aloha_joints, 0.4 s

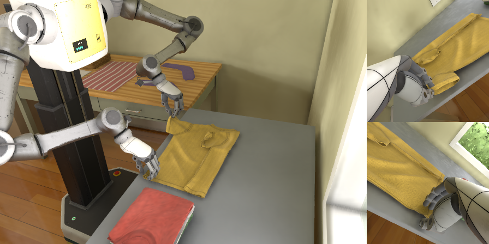R joints 13 47 -59 122 -2 -72 73, 479 -209 21, 0 0 -100, 100 0 0, 30, tips 15 28 135, 25 74 136, 7 74 135, -11 75 131. L joints 55 44 -105 135 8 -91 116, 430 95 86, -3 0 -100, -100 0 3, 0, tips 18 -45 132, 25 -59 135, 6 -59 134, -11 -56 132. Torso joints 802. Base. Camera 964 -834 700, -39 76 -53, 90 43 -5
[0.964, 0.774, -1.824, 2.355, 0.139, -1.582, 2.019, 0.00, 0.018, -0.045, 0.132, 0.025, -0.059, 0.135, 0.006, -0.059, 0.134, -0.011, -0.056, 0.132, 0.232, 0.825, -1.035, 2.125, -0.027, -1.253, 1.283, 0.29, 0.015, 0.028, 0.135, 0.025, 0.074, 0.136, 0.007, 0.074, 0.135, -0.011, 0.075, 0.131, 0.802, 0.000, 0.000, 0.000]

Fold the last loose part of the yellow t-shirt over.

[0.964, 0.772, -1.823, 2.352, 0.140, -1.580, 2.018, 0.00, 0.018, -0.052, 0.129, 0.024, -0.054, 0.132, 0.006, -0.058, 0.134, -0.011, -0.056, 0.132, 0.226, 0.819, -1.037, 2.107, -0.036, -1.237, 1.284, 0.30, 0.015, 0.027, 0.135, 0.025, 0.075, 0.136, 0.007, 0.075, 0.136, -0.011, 0.075, 0.131, 0.802, 0.000, 0.000, 0.000]
